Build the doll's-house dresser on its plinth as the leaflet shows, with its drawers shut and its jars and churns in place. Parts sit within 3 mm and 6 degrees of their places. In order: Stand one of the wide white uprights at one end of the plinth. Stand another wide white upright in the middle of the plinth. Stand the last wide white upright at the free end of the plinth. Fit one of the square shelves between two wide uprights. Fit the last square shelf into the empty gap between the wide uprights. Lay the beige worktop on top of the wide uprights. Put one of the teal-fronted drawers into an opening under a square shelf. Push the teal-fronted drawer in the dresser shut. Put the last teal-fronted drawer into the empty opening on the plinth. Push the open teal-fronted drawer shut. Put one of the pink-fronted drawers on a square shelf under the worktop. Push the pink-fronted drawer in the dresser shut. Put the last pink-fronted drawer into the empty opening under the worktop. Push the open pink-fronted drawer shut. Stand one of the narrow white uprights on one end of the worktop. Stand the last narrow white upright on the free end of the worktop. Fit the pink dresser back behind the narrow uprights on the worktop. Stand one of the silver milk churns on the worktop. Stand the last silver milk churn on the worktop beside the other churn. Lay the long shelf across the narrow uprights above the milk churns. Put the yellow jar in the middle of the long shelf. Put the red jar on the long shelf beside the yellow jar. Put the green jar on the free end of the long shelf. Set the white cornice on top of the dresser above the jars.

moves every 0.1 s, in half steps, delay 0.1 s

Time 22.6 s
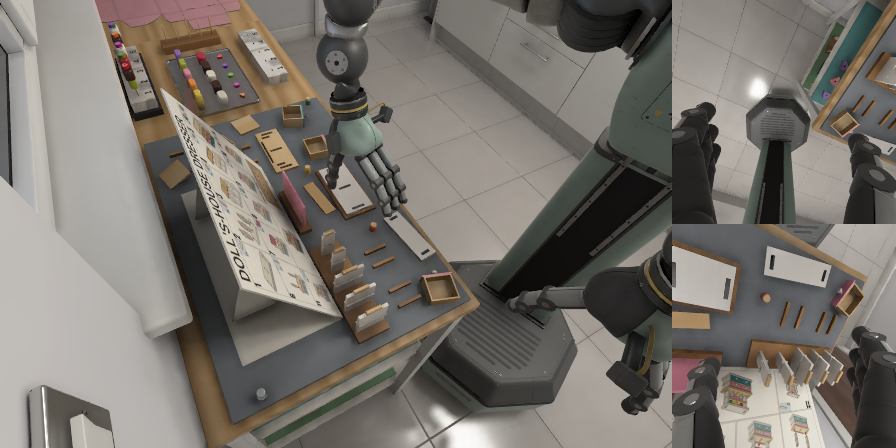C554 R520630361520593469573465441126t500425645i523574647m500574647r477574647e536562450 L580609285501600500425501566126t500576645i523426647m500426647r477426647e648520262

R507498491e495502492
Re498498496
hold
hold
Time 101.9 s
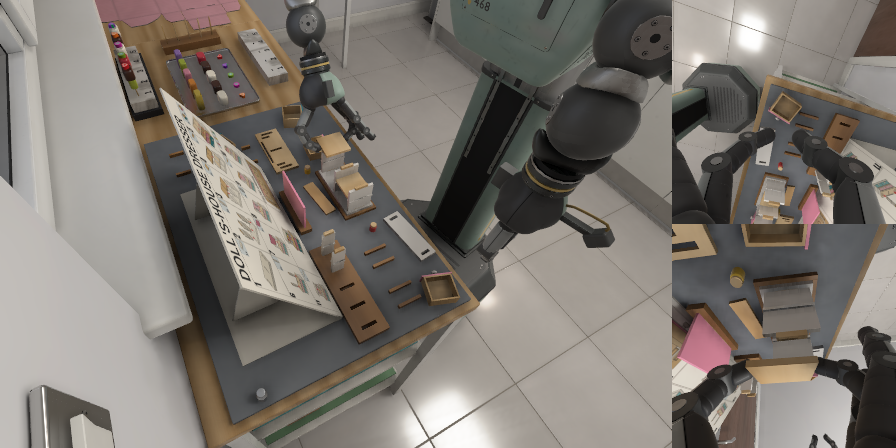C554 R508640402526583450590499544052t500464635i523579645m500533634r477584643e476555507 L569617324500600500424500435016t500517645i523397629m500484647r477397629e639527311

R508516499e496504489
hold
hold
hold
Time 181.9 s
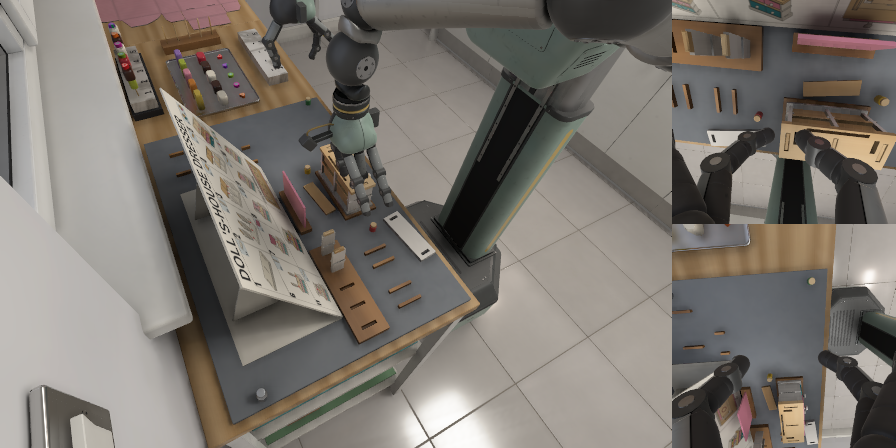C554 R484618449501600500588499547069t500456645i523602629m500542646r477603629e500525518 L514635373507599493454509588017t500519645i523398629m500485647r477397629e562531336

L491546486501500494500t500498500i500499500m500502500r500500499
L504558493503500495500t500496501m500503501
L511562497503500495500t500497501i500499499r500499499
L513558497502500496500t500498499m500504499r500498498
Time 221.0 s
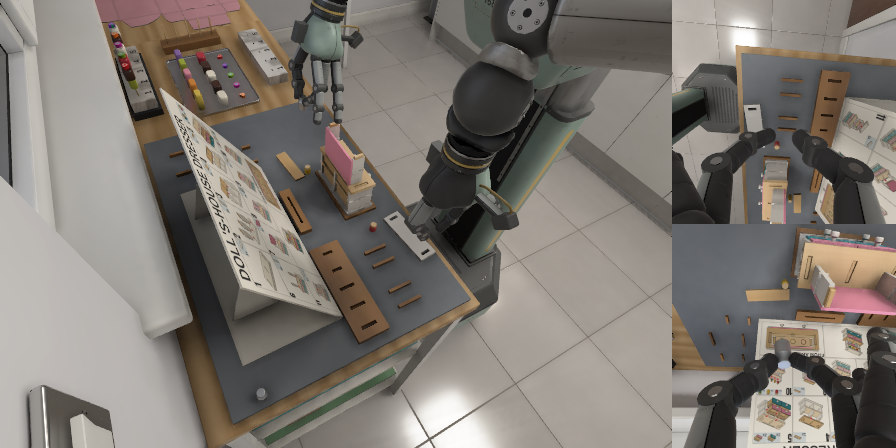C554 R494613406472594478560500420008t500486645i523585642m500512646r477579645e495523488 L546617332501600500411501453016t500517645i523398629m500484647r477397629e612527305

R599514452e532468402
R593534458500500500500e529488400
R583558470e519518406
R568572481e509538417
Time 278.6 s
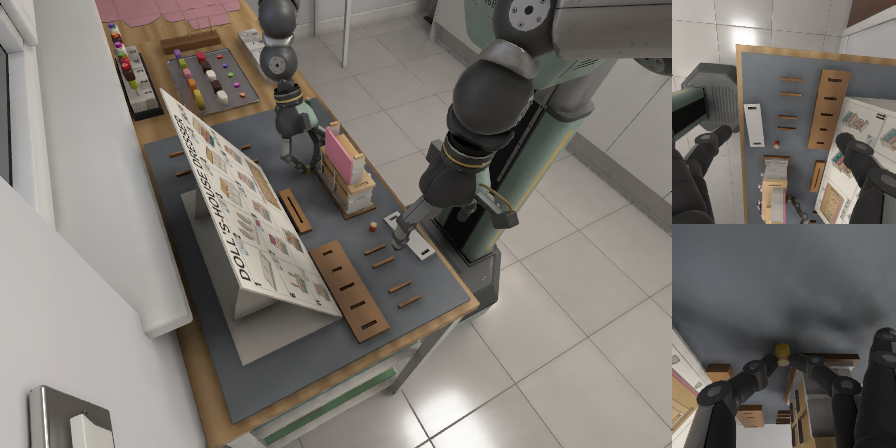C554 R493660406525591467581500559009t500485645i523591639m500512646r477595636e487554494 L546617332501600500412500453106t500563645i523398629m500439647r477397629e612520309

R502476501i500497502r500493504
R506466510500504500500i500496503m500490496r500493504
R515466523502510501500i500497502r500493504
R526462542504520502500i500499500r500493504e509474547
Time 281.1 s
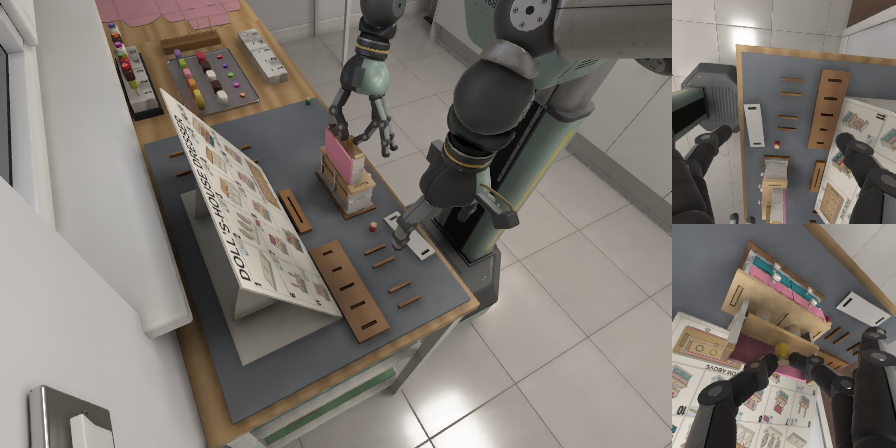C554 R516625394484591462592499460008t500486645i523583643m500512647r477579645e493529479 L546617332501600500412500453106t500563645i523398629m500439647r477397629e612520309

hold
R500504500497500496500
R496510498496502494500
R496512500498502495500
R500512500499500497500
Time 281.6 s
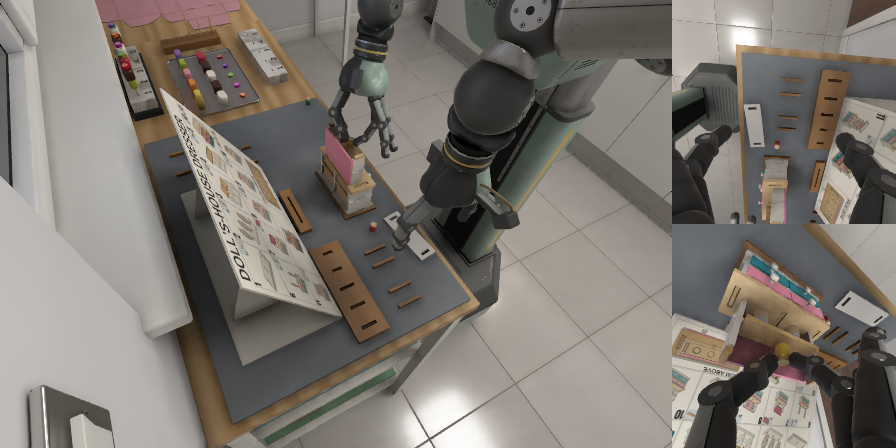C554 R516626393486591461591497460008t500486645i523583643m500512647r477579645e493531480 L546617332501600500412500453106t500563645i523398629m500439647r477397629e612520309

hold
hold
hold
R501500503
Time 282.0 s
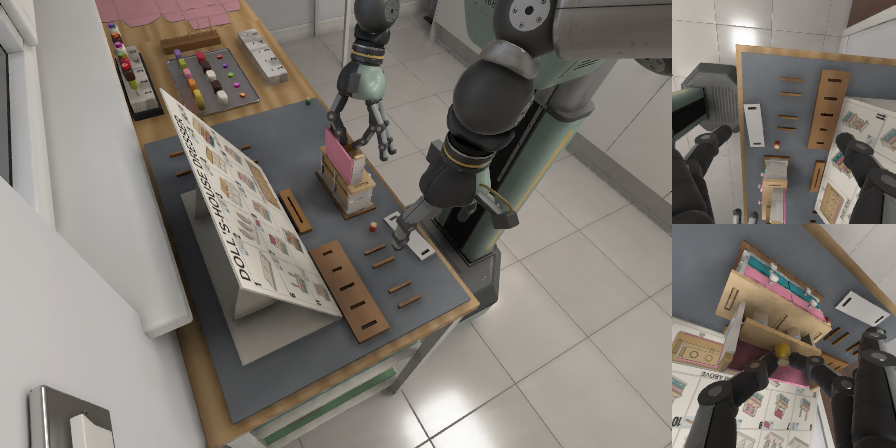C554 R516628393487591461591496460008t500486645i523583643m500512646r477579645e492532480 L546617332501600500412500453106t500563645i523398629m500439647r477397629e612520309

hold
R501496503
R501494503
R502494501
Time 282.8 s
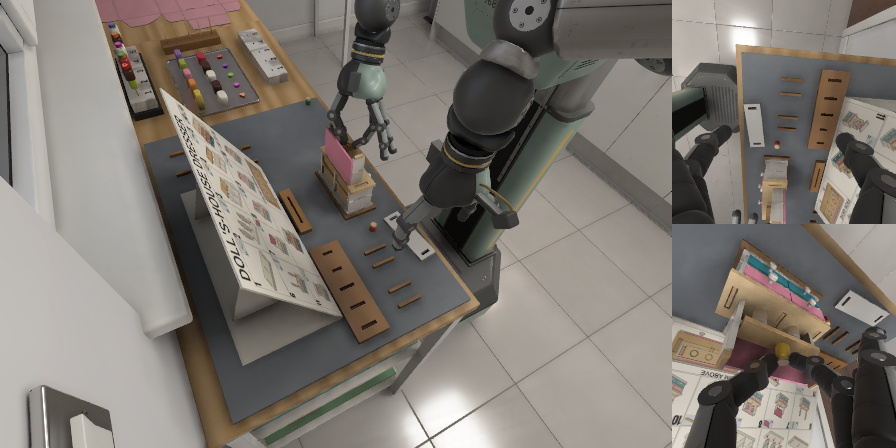C554 R516627393487591461591496460008t500486645i523583643m500512647r477579645e492532480 L546617332501600500412500453106t500563645i523398629m500439647r477397629e612520309

R502502501
hold
R501500503
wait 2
Rt500504499i500503498m500495499 L502506505499510502500t500496500m500502499
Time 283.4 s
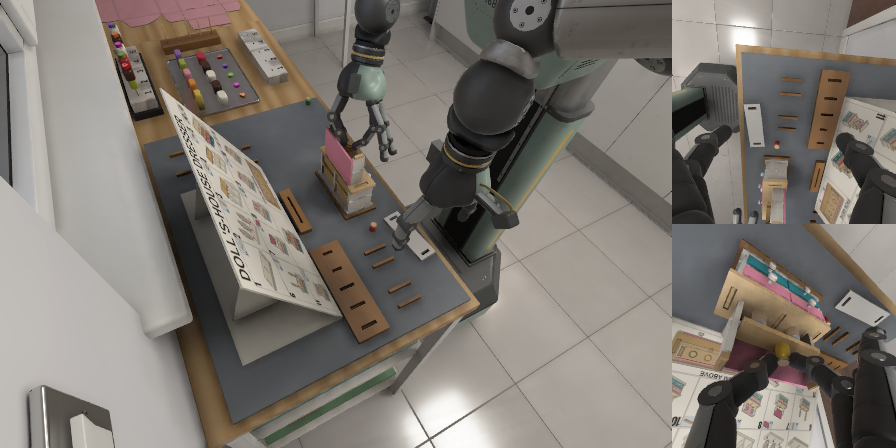C554 R516628393487591461591496460008t500486645i523583643m500512646r477579645e492532480 L546617332501600500412500453106t500563645i523398629m500439647r477397629e612520309

Rt500499500i500501500m500499500 L502512510498522504500t500493500m500506499
Rm500501500 L503522513499534506500t500490500m500509500e499522488
Rt500499500 L502528514499542506500t500490500m500511500e499532484
Rt500499500m500501500 L503534517498550508500t500492500m500511500
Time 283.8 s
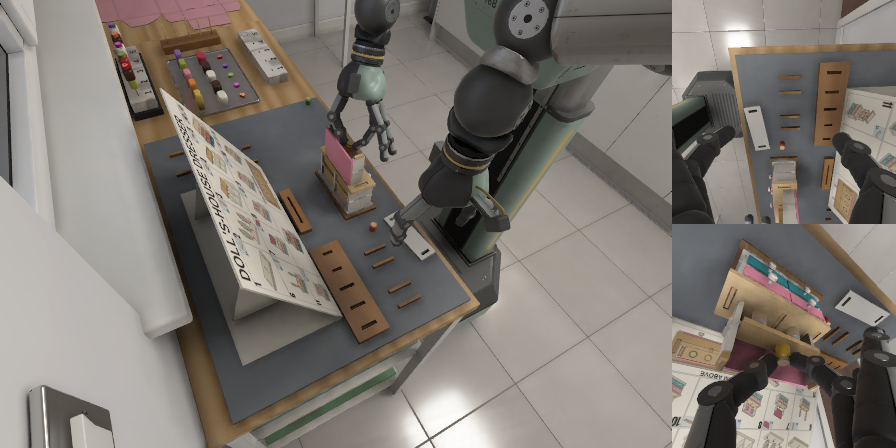C554 R516628393487591461591496460010t500485645i523583644m500513647r477579645e492532480 L546620334498600499406498467095t500558645i523398629m500444646r477397629e612522307

Rt500498500m500502500r500502499 L503536520497556510500t500494500m500512500e502538483
Rt500496500i500503498m500504500r500504498 L502536521495556511500t500494500m500512500e502538483
Rm500504499 L503538520495556511500t500493500m500512500e499534488
Rt500498500i500506496m500502500r500508496 L503536520493556510500t500492500m500512500e501540485
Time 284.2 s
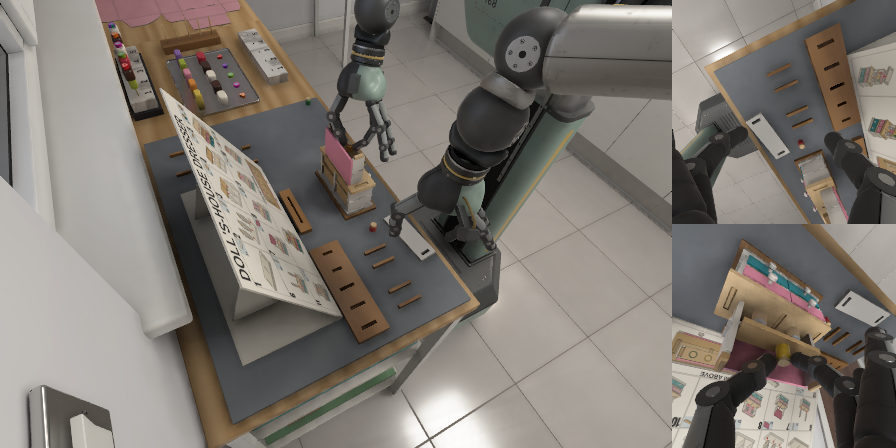C554 R516628393487591461591496460014t500483645i523584643m500515647r477580644e492532480 L546628337491600499401491507075t500550645i523398629m500458646r477397629e613530304

R501496503i500511492m500501500r500513492 L502536519493556510500t500491500m500512500
R501482503i500511492r500513491 L502538519490556511500t500492500m500512500e499540488
R500466504500498500500i500511492r500512491 L502538521490556511500t500491500m500511500e502544487
R494454508508490502500i500508493r500510492 L502534523490554511500t500490500m500505500
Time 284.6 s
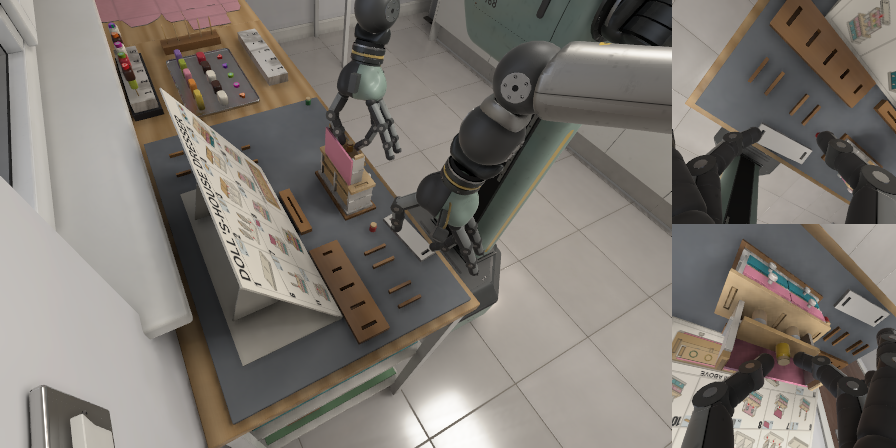C554 R516627393487591461591496460019t500481645i523594637m500517647r477591638e492532480 L546636341484599499413486548053t500542645i523398629m500471646r477397629e613538301

R485450517516480504500i500506495r500507495e516458513 L498532526487554512500t500488500m500504500
R472454537522468505500e516460526 L491532531486556511500t500488500
R461468559524460506500r500502498e511472539 L482528540486554511500t500495500m500501500
R455482580525456504500r500501499e508482554 L470522550485552512500t500497499i500501501m500507498r500502501
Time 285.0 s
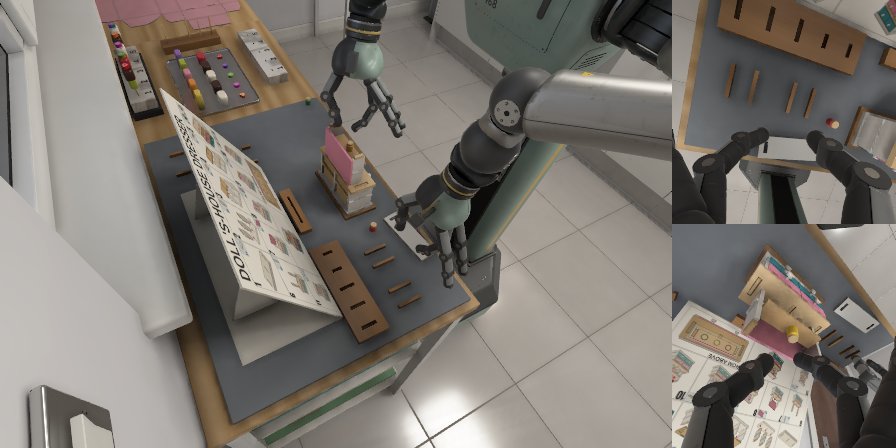C554 R512617397490595469596502473019t500481645i523602630m500517647r477602630e495524484 L545644346476597499442486580035t500531645i523398629m500478646r477397629e611544300

R452492594523454503500e508490563 L465518556484552514500t500499500i500499500m500501500r500501500
R452498602521454502500e507496564 L463514560484550514500t500495500r500500499
R453500602520456501500e507500562 L461512559484546514500t500497500i500501501m500502500r500499499
R451504601518460500500e507504560 L467512551487536512500t500493498i500504503m500509497r500501501
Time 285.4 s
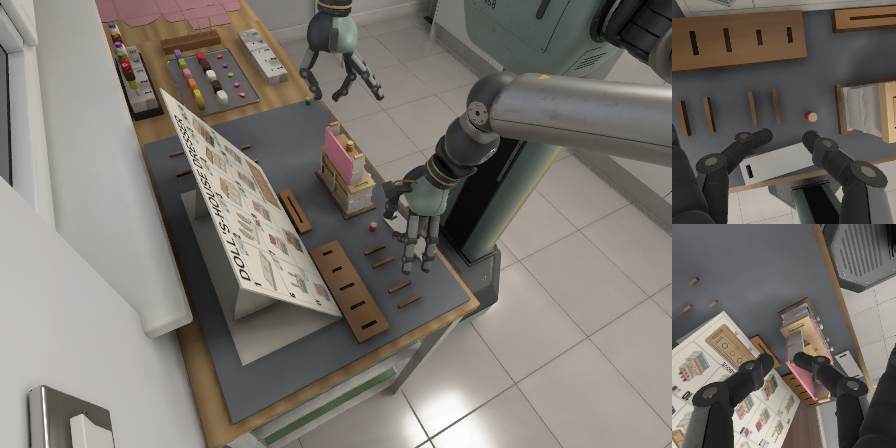C554 R502615416496598483600506508019t500481645i523603629m500517647r477603629e497521498 L538649357466594499478493597029t500527645i523397628m500480646r477399630e599545303

R449506600516464499500e509508556 L476514537491526509500t500499500i500499499m500498500r500499500
R448508597514468498500e511508553 L487516520495516506500t500499500m500496501
R452506590512472499500e511508544 L495516509t500500501i500497498
R464506569510478498500e508506533 L499510502499502502500i500496496
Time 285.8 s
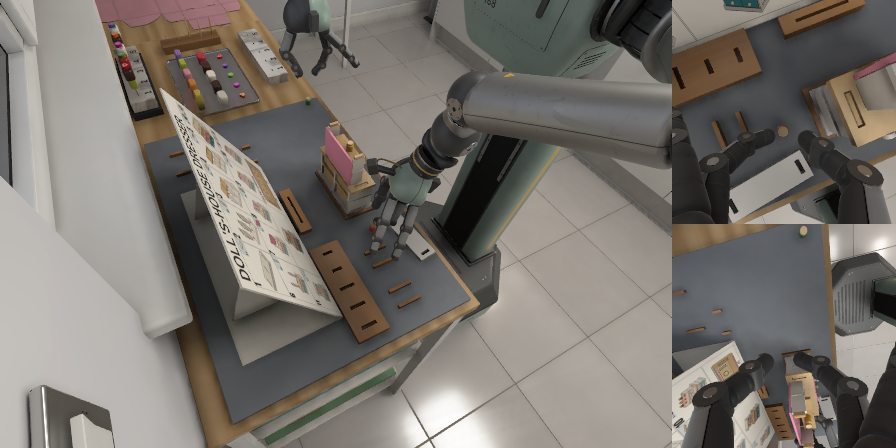C554 R491617438500600494594502535019t500481645i523603629m500517647r477603629e500522512 L532652365460592500500500600024t500524644i523401632m500482645r477397629e589548307

R475504548507484499500 Li500498498
R490502524504492500500
R498498508
hold
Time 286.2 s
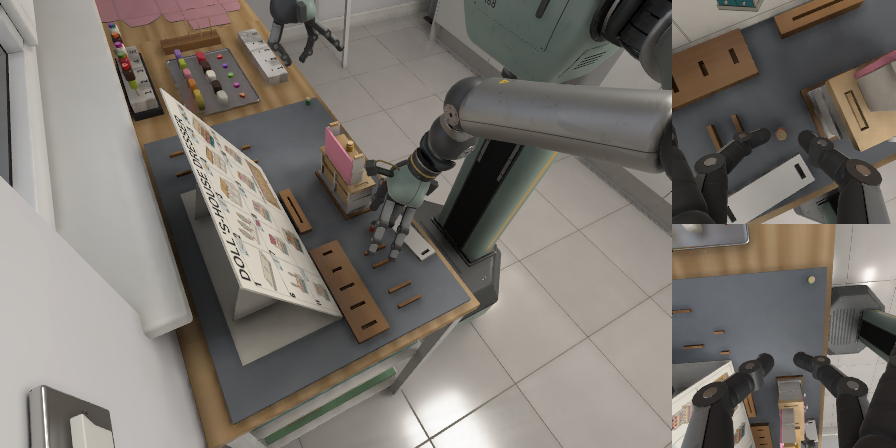C554 R485618449501600499589499546019t500481645i523603629m500517647r477603629e501523518 L531654366460591500501500600027t500523645i523398629m500479646r477397629e588549307

hold
hold
hold
R503500499
hold
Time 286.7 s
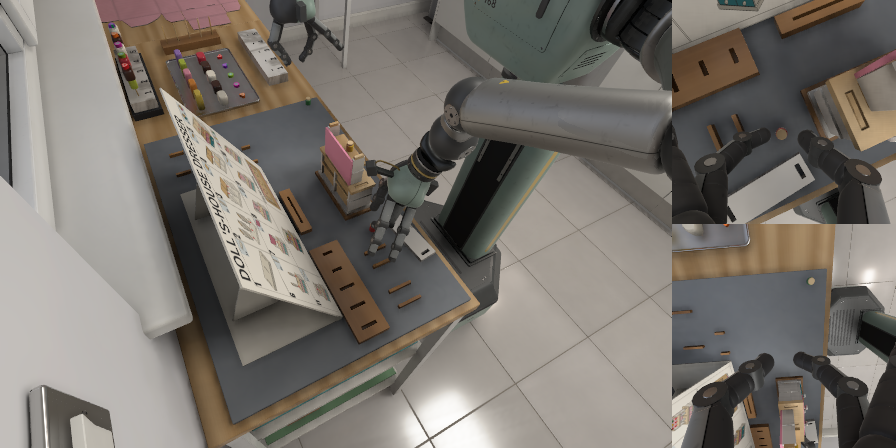C554 R484618449501600499589499546019t500481645i523603629m500517647r477603629e501523518 L531654366460591500501500600027t500523645i523398629m500479646r477397629e588549307

R503498499
hold
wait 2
L504516497
L505534496
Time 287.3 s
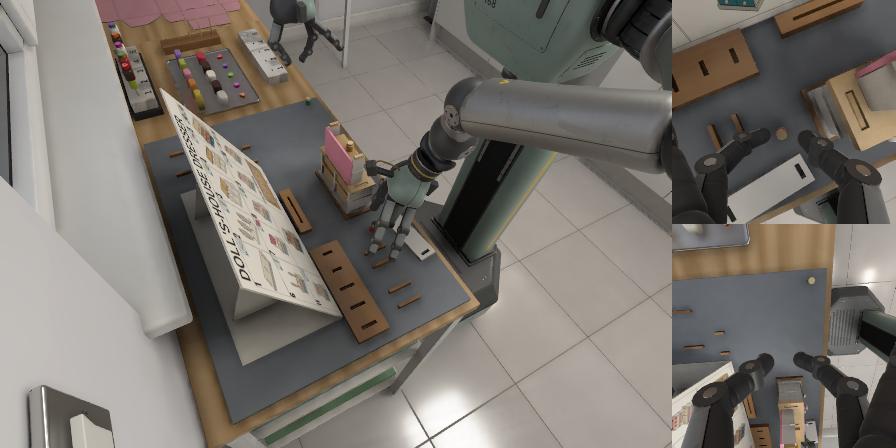C554 R485618449501600499589499546019t500481645i523603629m500517647r477603629e501523518 L531654366459591500501500600027t500523645i523398629m500479646r477397629e588549307

L506538496
L503528499500500500500
L502514501
L502504501
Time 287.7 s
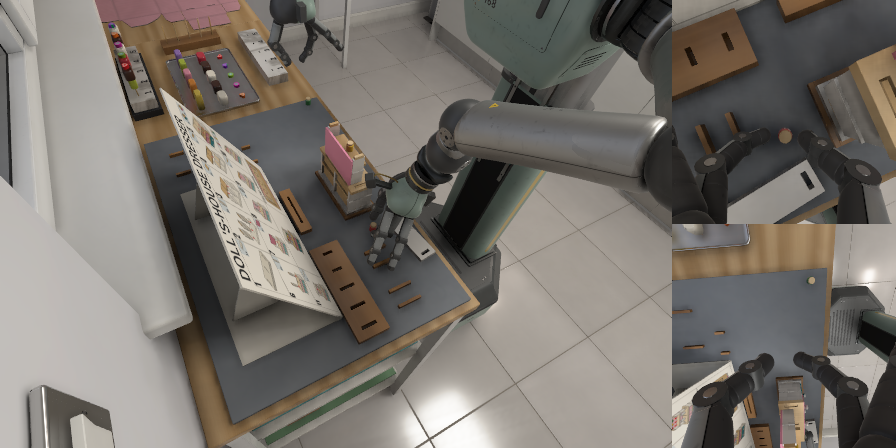C554 R485618449501600499589499546019t500481645i523603629m500517647r477603629e501523518 L532661365460592500501500600027t500523645i523398629m500479646r477397629e588555307

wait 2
Lt500498500m500501500
Lt500495500m500505500
hold
Lt500495500m500505500
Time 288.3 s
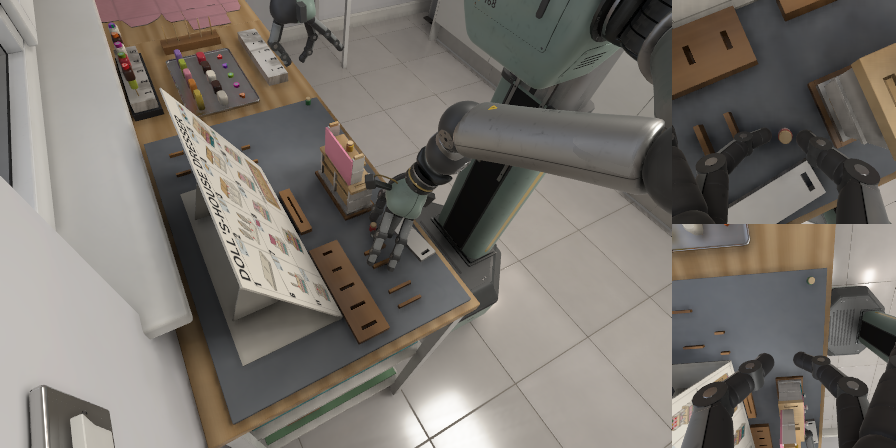C554 R485618449501600499589499546019t500481645i523603629m500517647r477603629e501523518 L532661365460592500501500600022t500521645i523398629m500481646r477397629e588555307

Lt500495500m500505500
Lt500495500m500505500
Lt500495500m500505500
Lt500495500m500505500
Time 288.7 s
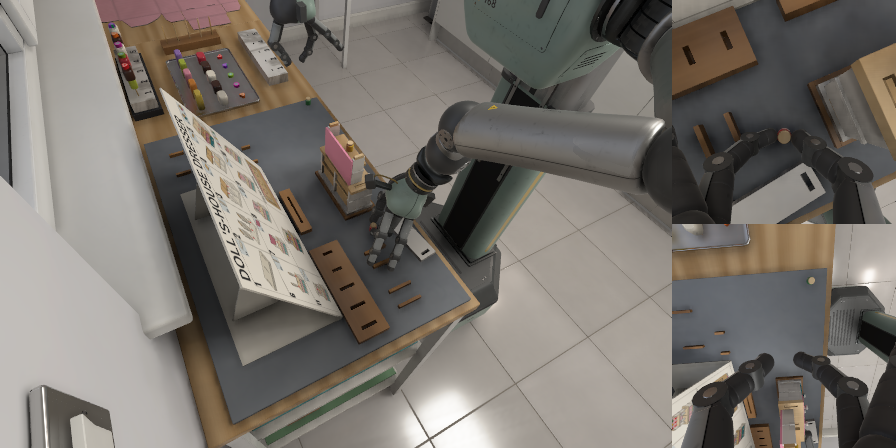C554 R485618449501600499589499546019t500481645i523603629m500517647r477603629e501523518 L532661365460592500501500600012t500516645i523398629m500486647r477397629e588555307

Lt500498499m500504498r500501501
Lt500495498i500505504m500509496r500503503
Lt500495497i500506505m500510495r500506505
Lt500493497i500506505m500510496r500507506
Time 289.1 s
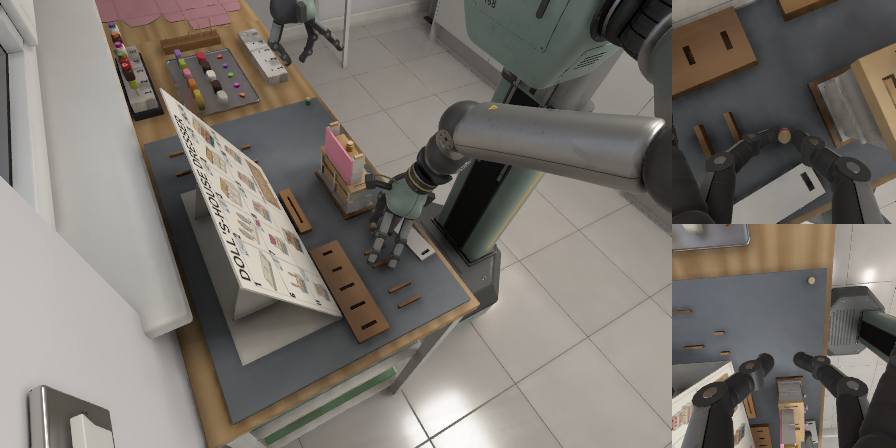C554 R485618449501600499589499546019t500481645i523603629m500517647r477603629e501523518 L532661365460592500501500600010t500515645i523400631m500487646r477399630e588555307

Li500506505r500507505
Li500506505r500506505
Li500507505r500507505
L502496501i500507504r500507504
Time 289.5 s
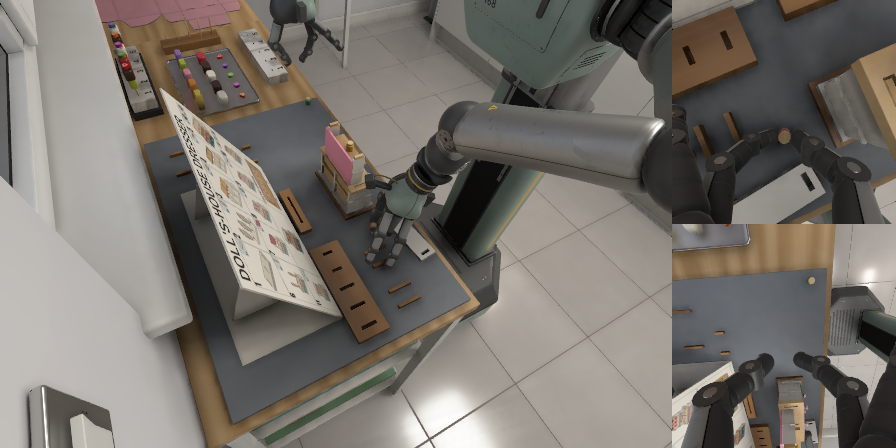C554 R485618449501600499589499546019t500481645i523603629m500517647r477603629e501523518 L532661365460592500501500600009t500515645i523406637m500488646r477406637e588555307

L502484501
L504468502500498500500i500506503r500505503
L514452507502484496500i500507504r500507504
L524440515504470493500
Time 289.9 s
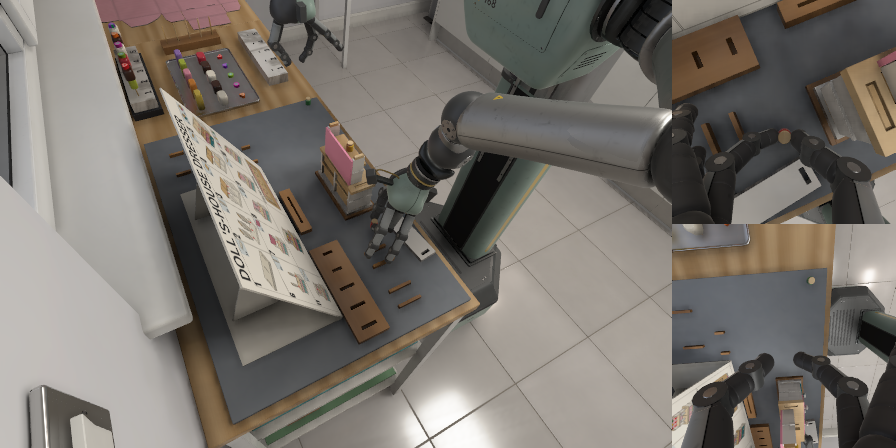C554 R485618449501600499589499546019t500481645i523603629m500517647r477603629e501523518 L532657365460592500499500600009t500515645i523414641m500488646r477414641e589553307

L530432524502456492500i500507503
L531426532502446492500
L523428543500440491500
L507430560499436493500e411400625
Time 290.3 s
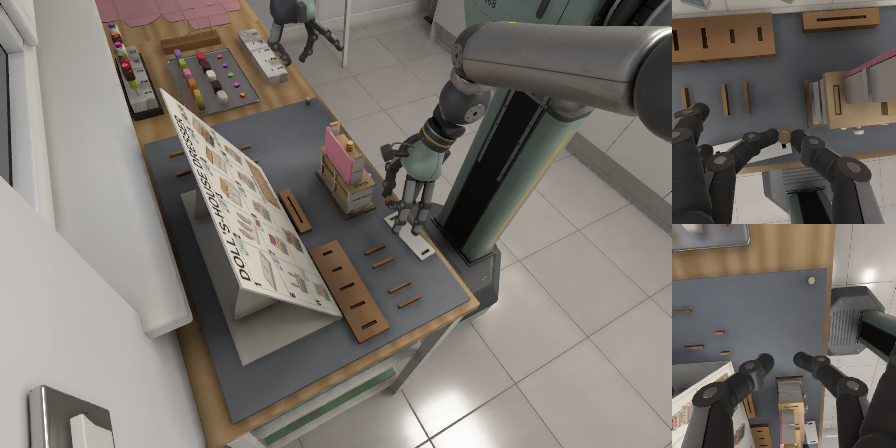C554 R485618449501600499589499546019t500481645i523603629m500517647r477603629e501523518 L538642370467594489465499594009t500515645i523422645m500488646r477419644e579540315

L489434575497432496500e418380660
L466436579494430499500e442384675
L451442574493432501500e465416660
R503498499 L439450558493438505500e477450632
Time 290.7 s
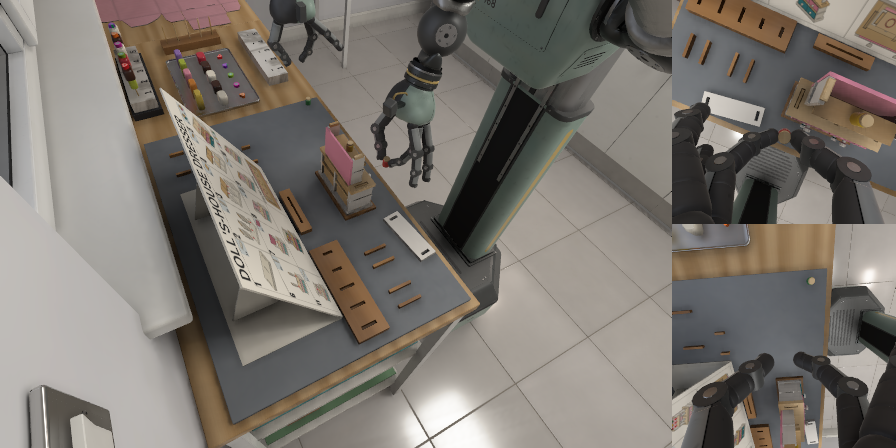C554 R484618449501600499589499546019t500481645i523603629m500517647r477603629e501523518 L533628385479593471423502564009t500515645i523422645m500488646r477419644e563517346

L439464536495450506500e486472601
L454486510497466505500e490492560
L473508491498482504500
L486522479
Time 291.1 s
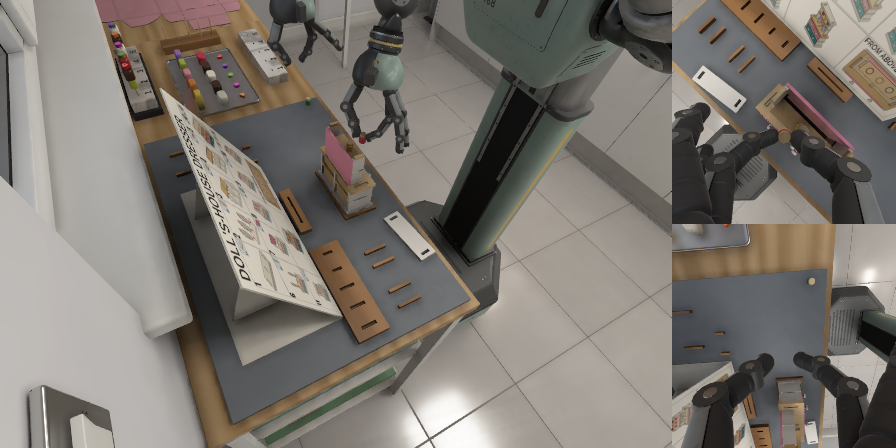C554 R484618449501600499589499546019t500481645i523603629m500517647r477603629e501523517 L522622391486591462407501536009t500515645i523422645m500488646r477419644e560509368

L493522478499500502500
L499512488
L502502496
hold
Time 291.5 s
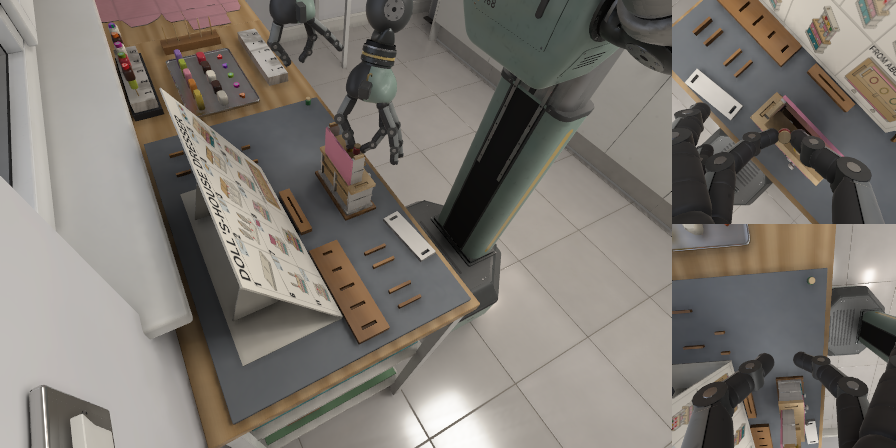C554 R484618449501600499589499546019t500481645i523603629m500517647r477603629e501523517 L520626388486591461406501534009t500515645i523422645m500488646r477419644e558512368

hold
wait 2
L504498497
hold
L504500497
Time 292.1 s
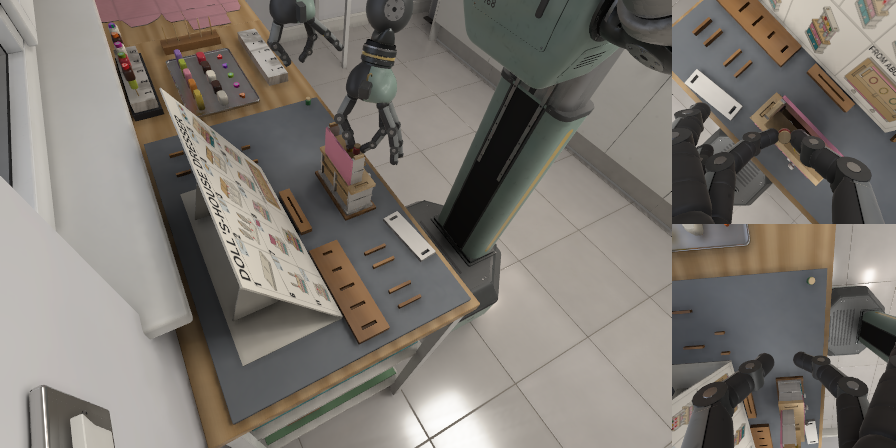C554 R484618449501600499589499546019t500481645i523603629m500517647r477603629e501523518 L520626388486591461406501535009t500515645i523422645m500488646r477419644e558512367

hold
hold
L503502495498500499500
L502508492
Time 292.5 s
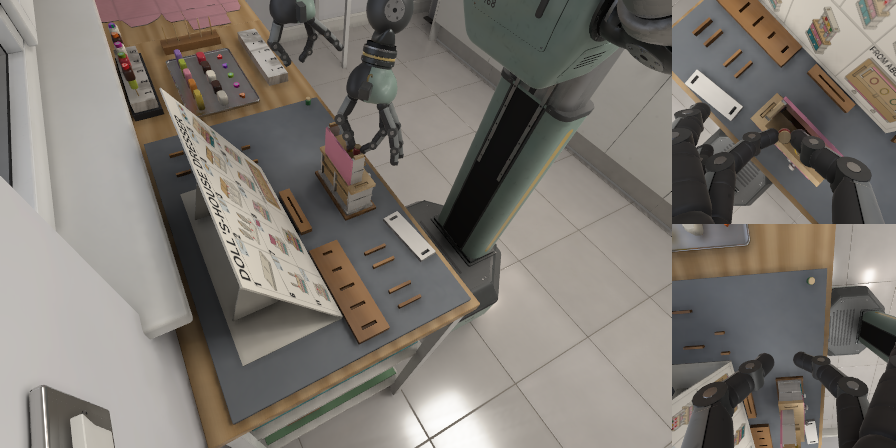C554 R484618449501600499589499546019t500481645i523603629m500517647r477603629e501523518 L520626387486591461406501535009t500515645i523422645m500488646r477419644e558512367

L504510493
L504510497500500500500
hold
hold
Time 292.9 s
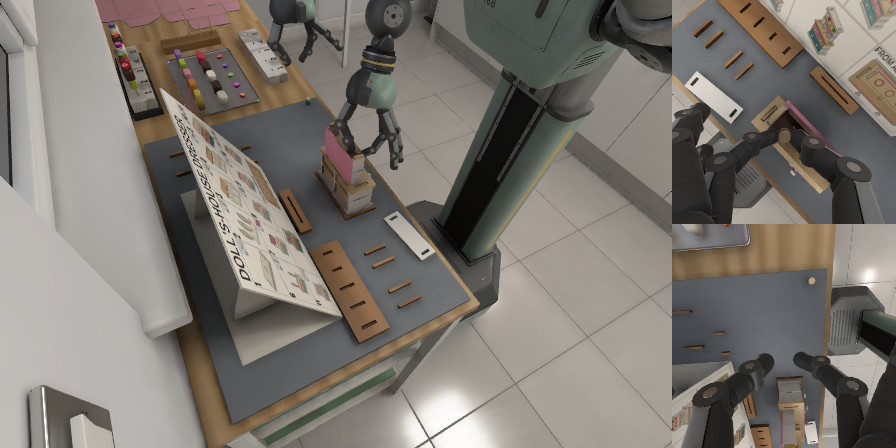C554 R484618449501600499589499546019t500481645i523603629m500517647r477603629e501523518 L520628386487591460406502535009t500515645i523422645m500488646r477419644e557514367

L503498499
hold
R504500500502498501500t500499500m500501500 Lt500495498m500507498r500501500
R506514510504494505500t500496500m500504500 Lt500498499m500502499
R509532522509490509500 Lt500501500m500499500r500499500
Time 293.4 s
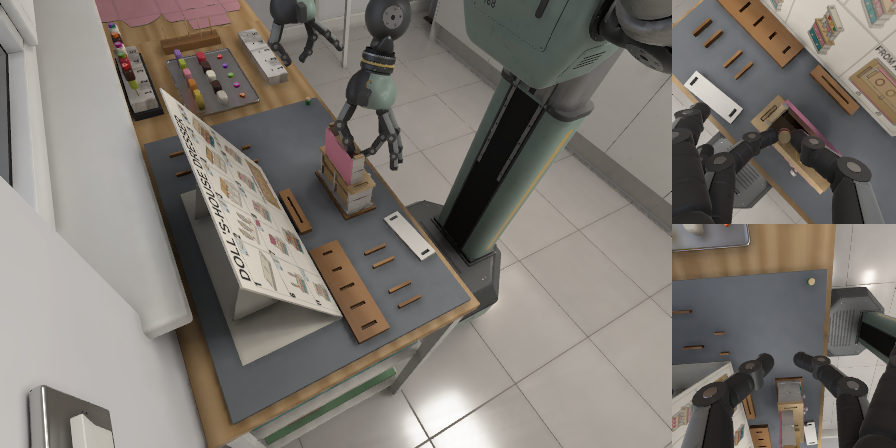C554 R485618449500600500588500547019t500481645i523603629m500517647r477603629e501523517 L520629386487591460406502535010t500515645i523422645m500487646r477420644e557514367

R515554537515486514500 Lr500499500
R519572550521480520500 Lt500501500
R521580556525478522500e479516462 Lt500502500m500499500
R520582557526478520500e475520451 Lt500503500i500498499m500498500r500499499
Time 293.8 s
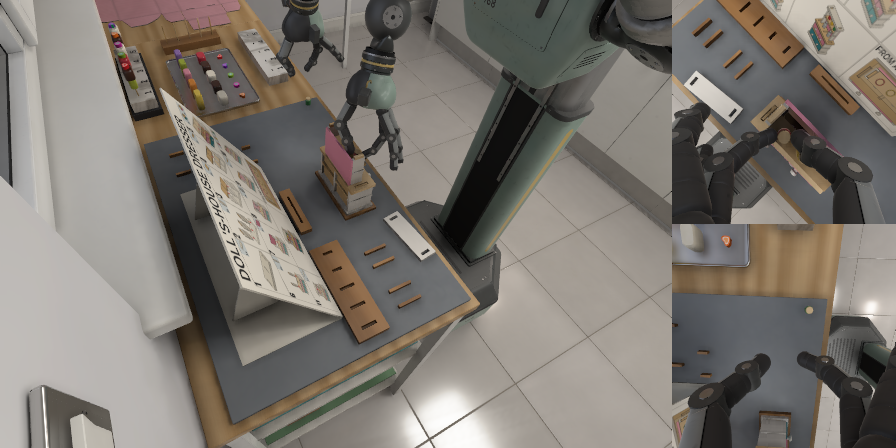C554 R487632459488599512581503558026t500477645i523603629m500521647r477603629e499526515 L520629386487591460406502535013t500516645i523422645m500486647r477419644e557514367

R520576553527480518500
R519574550525480517500 Li500490495r500491495
R514560534517486511500 Li500484491m500499500r500486492
R508542515508494506500 L503496499m500499500r500487491
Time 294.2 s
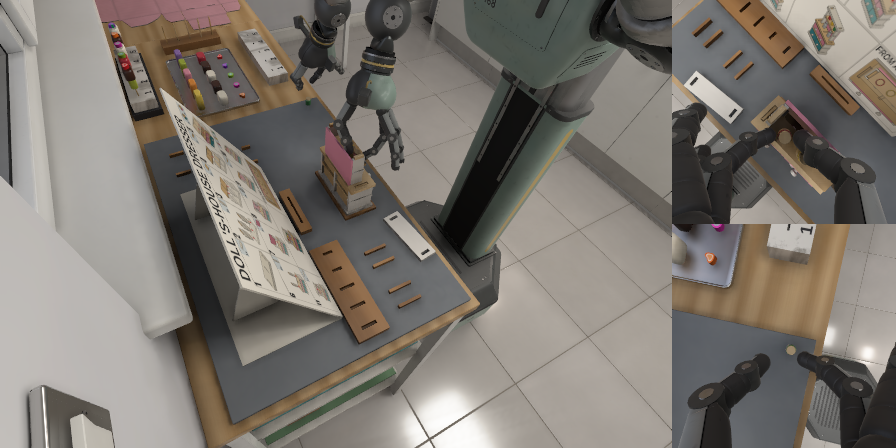C554 R490648470473593526571501570026t500477645i523603629m500521647r477603629e493532503 L520629386487591460406502535017t500519645i523417642m500484647r477415642e557514367

R506522505 L503484499i500488492r500490493
L504468497i500491493r500492493
R503496499 L510454494504496500500i500492494r500493494
L517448484510490498500r500496496
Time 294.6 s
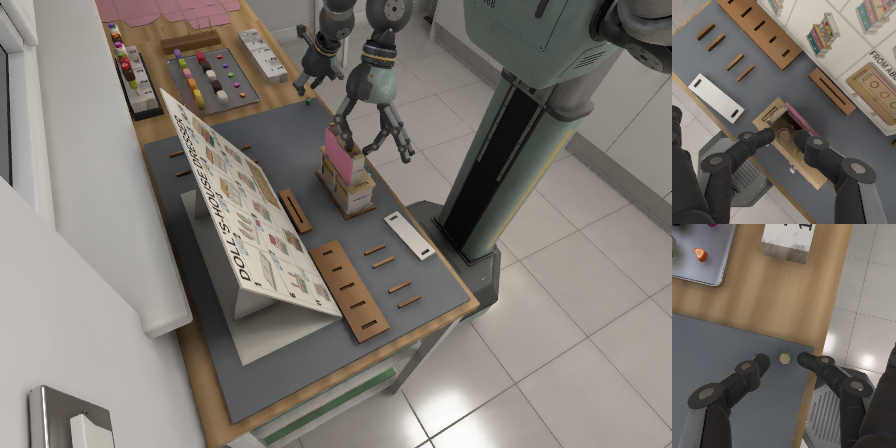C554 R490653471471591528571501571026t500477645i523603629m500521647r477603629e491537498 L520624386487591460406501534018t500519645i523402633m500483647r477401633e558512367

L525454464516484499500r500498498
L533464445520476501500i500499499
L539480423521468504500e562494397
L542494409520462506500r500498498e569504392
